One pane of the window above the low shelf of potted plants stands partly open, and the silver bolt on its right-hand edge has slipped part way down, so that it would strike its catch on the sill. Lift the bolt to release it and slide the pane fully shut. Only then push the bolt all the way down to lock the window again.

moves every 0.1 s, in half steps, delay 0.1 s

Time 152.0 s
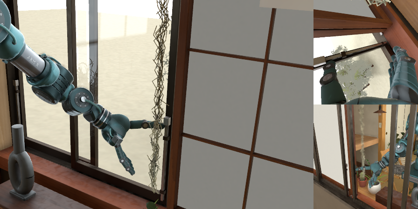C519 R497619497577562514439578486126t500413638i535574647m512574647r488574647l465574647

R549486487499536509500t500494496
R542486491501536510500t500495497
R534488496501532510500t500497498
R525492495501520506500t500498499
R521496490t500499500
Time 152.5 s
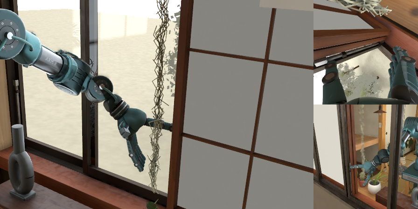C519 R507616495572568492432573504126t500415640i535574647m512574647r488574647l465574647

R518498488t500501501
R515498488t500502501
R513500492501502503500t500503502
R512500493t500504502
R513502492t500505503
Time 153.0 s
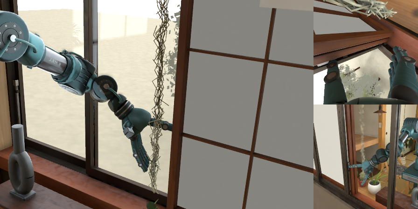C519 R509616494573568491432573505126t500417641i535574647m512574647r488574647l465574647

R514502490t500506503
R517504489t500506503
R518504488t500506503
R520506487t500506503
R522506485t500506502
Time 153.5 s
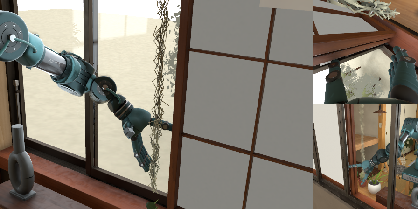C519 R510615493575566491434575504126t500421644i535574647m512574647r488574647l465574647

R522508485t500506502
hold
hold
Rt500504501
R517510489
R505510496
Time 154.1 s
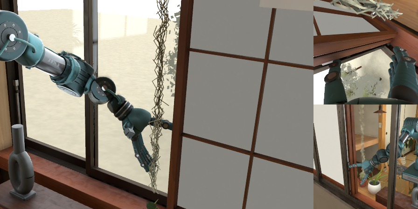C519 R510615493576564491436577503126t500425645i535574647m512574647r488574647l465574647

R491508506t500502501
R481492511
R482474512t500501501
R489456505t500498500
R496446502t500497499
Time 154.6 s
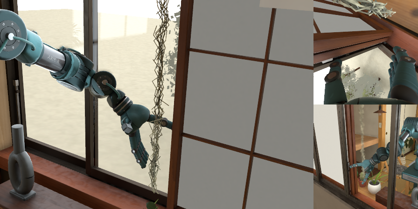C519 R508612495572569490432573506126t500427645i535574647m512574647r488574647l465574647

R505456496
R512474493
R515490491
R515502491
R512512493
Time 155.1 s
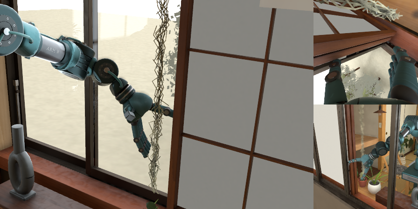C519 R510604493572569490431572506126t500424645i535574647m512574647r488574647l465574647

R512522493
R512530493
R512534493
R511538495
R508538496
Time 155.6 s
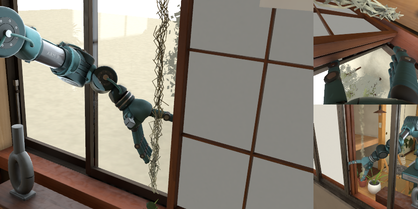C519 R510609493574566491434575505126t500420642i535574647m512574647r488574647l465574647

R508540496t500507503
R508542496t500512506
R508546496t500517509
R508546496t500523512
R508536496t500527514
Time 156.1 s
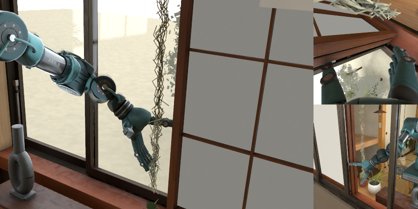C519 R510615493576565490436576506126t500408635i535574647m512574647r488574647l465574647

Rt500531515
Rt500533515
Rt500534514
Rt500535513
Rt500537513
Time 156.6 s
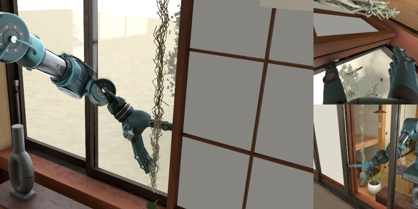C519 R510616493576564491436577506126t500414639i535574647m512574647r488574647l465574647

R505520496t500538513
R501504498t500540513
R497486501t500541512
R488474504t500540511
R472470503502498516500t500536508
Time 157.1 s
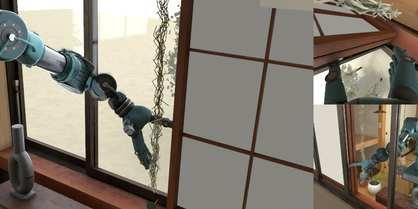C519 R510612493575566490434575506126t500425645i535574647m512574647r488574647l465574647

R444466490501492520500t500525505
R425456472502488523500t500488497
R423460468503488521500t500476494
R435468472502492518500t500475493
R440472475502492516500
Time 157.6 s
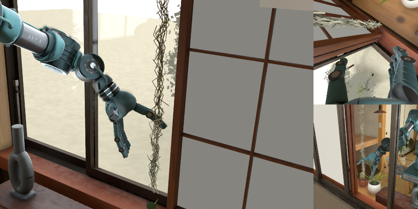C519 R494603489564577497423564501119t500436649i535574647m512574647r488574647l465574647

R442472476500492514500
R439470472500492514500
R441472473501492517500t500497499
R462480482500494512500
hold
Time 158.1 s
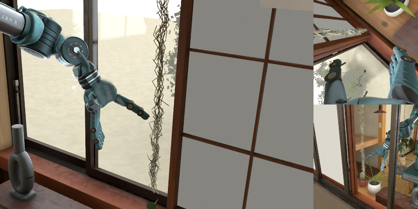C519 R478595482553585502415553496126t500425645i535574647m512574647r488574647l465574647

hold
hold
R500500500
hold
hold
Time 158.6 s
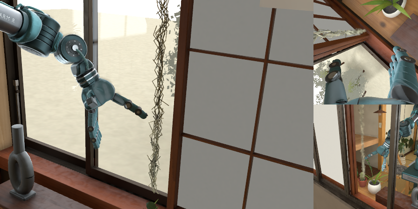C519 R478595482553585502415553495126t500424644i535574647m512574647r488574647l465574647

hold
hold
hold
hold
hold
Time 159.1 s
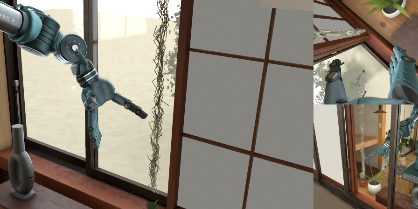C519 R478595482553585502415553495126t500424644i535574647m512574647r488574647l465574647

done
